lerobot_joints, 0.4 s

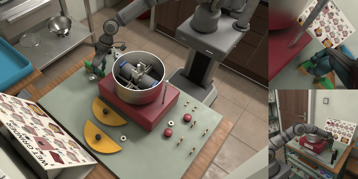R joints 18 56 -11 64 43 33 -52, 641 -205 69, 0 0 -100, 100 -1 0, 10, tips 13 27 104, 20 49 105, 6 49 106. Torso joints 534. Base. Camera 1038 337 828, -45 -38 -81, -65 76 0
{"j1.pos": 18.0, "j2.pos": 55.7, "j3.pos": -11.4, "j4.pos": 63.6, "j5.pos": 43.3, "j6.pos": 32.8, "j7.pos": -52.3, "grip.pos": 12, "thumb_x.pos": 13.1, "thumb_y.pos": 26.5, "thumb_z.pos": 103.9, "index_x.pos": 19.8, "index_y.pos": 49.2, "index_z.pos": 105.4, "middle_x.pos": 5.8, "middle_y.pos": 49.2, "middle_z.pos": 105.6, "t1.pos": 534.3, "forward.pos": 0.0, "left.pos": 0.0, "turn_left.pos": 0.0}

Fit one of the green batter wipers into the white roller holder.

{"j1.pos": 16.9, "j2.pos": 52.4, "j3.pos": -13.5, "j4.pos": 62.8, "j5.pos": 41.3, "j6.pos": 36.7, "j7.pos": -48.9, "grip.pos": 0, "thumb_x.pos": 13.7, "thumb_y.pos": 33.3, "thumb_z.pos": 102.2, "index_x.pos": 19.0, "index_y.pos": 44.9, "index_z.pos": 104.1, "middle_x.pos": 5.5, "middle_y.pos": 45.8, "middle_z.pos": 103.8, "t1.pos": 534.3, "forward.pos": -0.1, "left.pos": 0.0, "turn_left.pos": 0.0}
